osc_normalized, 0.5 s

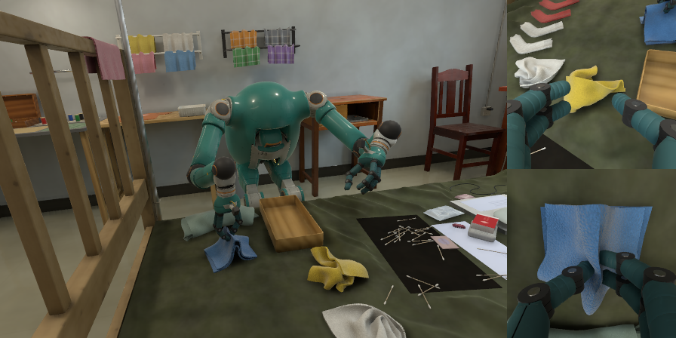R 602 -288 86, 1 -2 -100, 29 -96 2, 3, tips 0 -5 146, 12 14 147, -12 15 148. L 704 110 236, 34 -71 -62, -94 -24 -24, 42, tips 0 30 146, 12 -29 147, -12 -29 146. Base. Camera 1448 -365 597, -93 19 -32, 22 97 -6

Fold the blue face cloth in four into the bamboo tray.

[0.012, 0.100, 0.392, 0.024, -0.007, 0.259, 1.00, 0.000, 0.000, 0.000, 0.000, 0.000, 0.000, 0.000, 0.000, 0.000, 0.000, 0.000, 0.000, 0.000, 0.000, 0.000, 0.34, 0.000, 0.000, 0.000, 0.000, 0.000, 0.000, 0.000, 0.000, 0.000, 0.000, 0.000, 0.000]
